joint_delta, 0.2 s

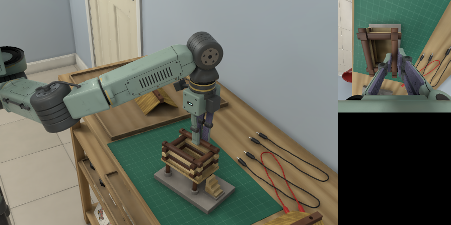R joints 83 106 -77 68 -79 108 -120, 626 -441 137, 0 -1 -100, 95 31 0, 13. Torso joints 591. Base. Camera 159 -1139 779, 39 73 -56, 88 -47 1

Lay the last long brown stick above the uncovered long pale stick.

R502495498506498496502487 B500500500
